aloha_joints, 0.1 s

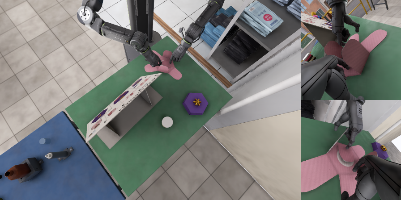R joints 58 37 -72 95 62 -55 4, 536 -75 821, -3 -4 -100, 64 77 -5, 33, tips 13 7 93, 13 70 93, 5 36 62, -8 34 55, -18 33 50. L joints 64 38 -81 92 74 -48 -8, 535 75 816, -1 3 -100, -51 86 3, 48, tips 13 0 101, 12 -85 103, 5 -36 62, -8 -34 56, -18 -33 50. Torso joints 691. Base. Camera 1006 -240 1652, -27 10 -96, 26 96 2
[1.114, 0.658, -1.416, 1.598, 1.288, -0.838, -0.141, 0.59, 0.013, 0.000, 0.101, 0.012, -0.085, 0.103, 0.005, -0.036, 0.062, -0.008, -0.034, 0.056, -0.018, -0.033, 0.050, 1.005, 0.639, -1.257, 1.652, 1.077, -0.968, 0.076, 0.41, 0.013, 0.007, 0.093, 0.013, 0.070, 0.093, 0.005, 0.036, 0.062, -0.008, 0.034, 0.055, -0.018, 0.033, 0.050, 0.691, 0.000, 0.000, 0.000]

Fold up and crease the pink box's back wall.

[1.111, 0.644, -1.426, 1.574, 1.287, -0.849, -0.145, 0.54, 0.013, 0.000, 0.101, 0.013, -0.076, 0.103, 0.005, -0.036, 0.062, -0.008, -0.033, 0.056, -0.018, -0.033, 0.050, 0.975, 0.662, -1.233, 1.687, 0.927, -0.992, 0.313, 0.43, 0.013, 0.007, 0.093, 0.013, 0.071, 0.093, 0.005, 0.037, 0.062, -0.008, 0.034, 0.055, -0.018, 0.033, 0.050, 0.690, 0.000, 0.000, 0.000]
